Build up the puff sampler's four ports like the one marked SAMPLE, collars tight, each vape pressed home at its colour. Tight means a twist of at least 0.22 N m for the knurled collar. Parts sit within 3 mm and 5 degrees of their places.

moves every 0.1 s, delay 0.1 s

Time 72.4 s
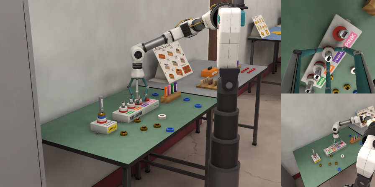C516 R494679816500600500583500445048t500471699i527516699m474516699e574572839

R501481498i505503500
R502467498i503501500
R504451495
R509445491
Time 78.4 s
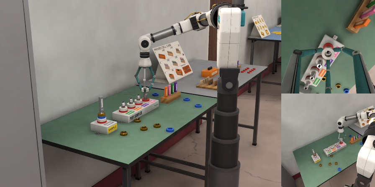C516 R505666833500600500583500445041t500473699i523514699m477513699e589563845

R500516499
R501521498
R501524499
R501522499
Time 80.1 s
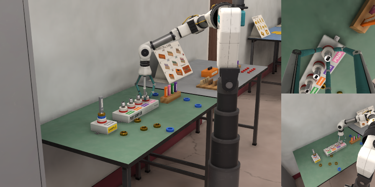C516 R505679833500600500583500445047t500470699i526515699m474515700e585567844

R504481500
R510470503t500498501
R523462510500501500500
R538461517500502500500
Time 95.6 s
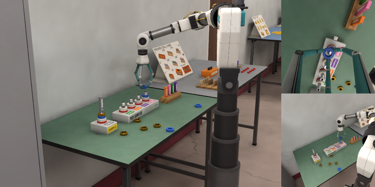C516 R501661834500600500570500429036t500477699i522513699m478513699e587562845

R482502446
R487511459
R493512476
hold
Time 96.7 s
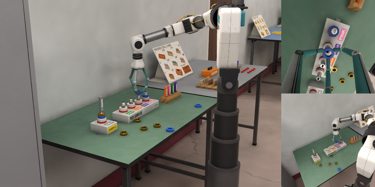C516 R495664816500600500570500429036t500477699i522513699m478513699e577567841

hold
R501499499
Ri487492496m514493496
hold
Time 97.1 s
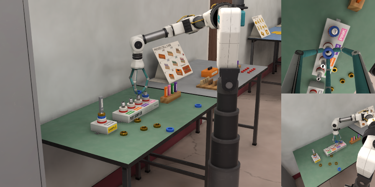C516 R494664816500600500570500429036t500477699i522513699m478513699e576567841

hold
R501502500
R500506501
R500510501
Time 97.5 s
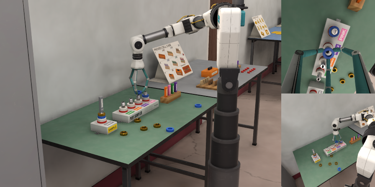C516 R494665816500600500570500429036t500477699i522513699m479513699e576567841

R500512500e496502498
R501515499
R501518499
R501519499
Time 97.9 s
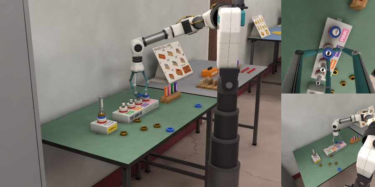C516 R494669817500600500570500429036t500477699i522513699m479513699e575568841

R501517499
R501510499
hold
hold
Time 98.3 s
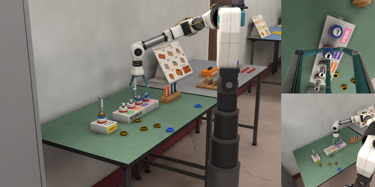C516 R494675817500600500570500429036t500477699i522513699m479513699e574570840

hold
Rt500505499i493496498m507496498
R501498499t500501500i500500501m500500501
Rt500499500i501500500m499500500
Rt500498500i501501500m499501500
Rt500498499i502501499m499501499
Rt500497500i502501500m498501500
R501497498t500491500i507504500m493504500
R501493498t500490500i507504500m492504500
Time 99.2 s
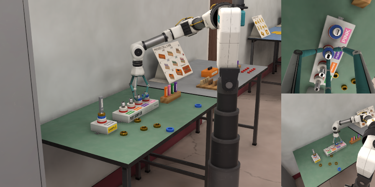C516 R494675817500600500570500429043t500473699i525514699m476515699e574570840

R504482499t500493500
R510472501i502501500
R526468503
R544471506
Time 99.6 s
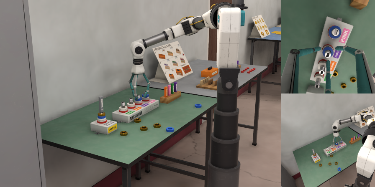C516 R495671817500600500570500429060t500464699i532518699m468519699e576568841

R557483508
R564495509
R566506509
R566512509
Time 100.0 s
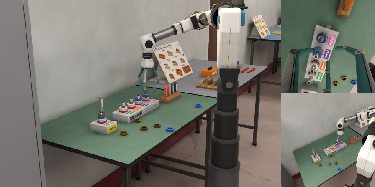C516 R512664820500600500570501429060t500464699i532518699m468519699e591561846

R566516509
R565517509
R565517509
R565517509
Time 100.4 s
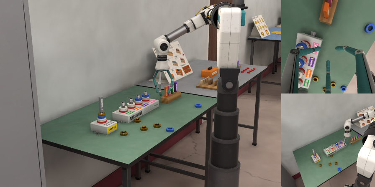C516 R534669823500600500570500429060t500464699i532518699m468519699e607553848

R565517509
R565517509
R565517509e528475496
R565518509e526479495
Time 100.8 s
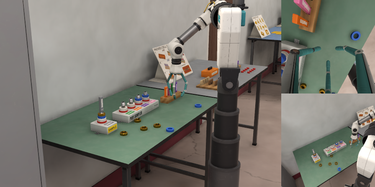C516 R556676826500600500570500429060t500464699i532518699m468519699e619543848

R565518509
R563519509
R555518508
R544517506
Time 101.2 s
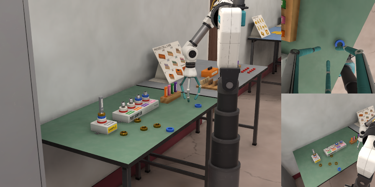C516 R577682830500600500570500429060t500464699i532518699m468519699e627537846

R527511502
hold
R505501499
hold
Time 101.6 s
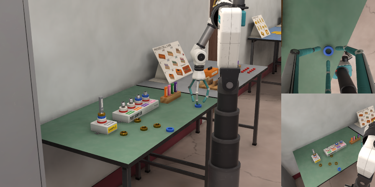C516 R589687832500600500570500429060t500464699i532518699m468519699e628535845

hold
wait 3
R499499497
hold
hold
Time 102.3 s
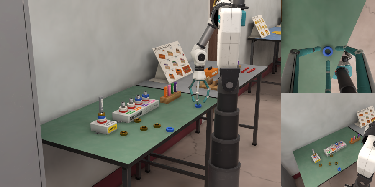C516 R589687832500600500570500429060t500464699i532518699m468519699e628535845

R499499498
hold
hold
hold
R500508498t500505500i496498500m504497500
